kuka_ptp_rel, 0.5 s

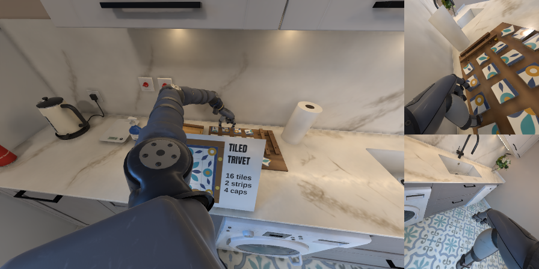R joints 13 62 27 121 68 -103 16, 425 -439 278, 0 0 -100, 100 0 0, 96, tips 15 -12 123, 21 106 124, 4 106 125, -13 107 122, -28 104 102. L joints 80 76 -109 53 146 -49 -74, 502 623 43, 0 0 -100, -90 44 0, 39, tips 15 -10 124, 16 -84 125, 6 -43 75, -10 -40 66, -21 -39 59. Torso joints 825. Base. Head 66 43. Camera 84 76 601, 30 67 -68, 91 -41 0

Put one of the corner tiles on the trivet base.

R: PTP_REL {A1 0.04, A2 0.02, A3 -0.09, A4 -0.02, A5 -0.01, A6 0.03, A7 0.02}
L: PTP_REL {A1 -4.79, A2 -1.92, A3 1.38, A4 -2.48, A5 3.87, A6 1.34, A7 -3.47}
L: GRIP(39.0)
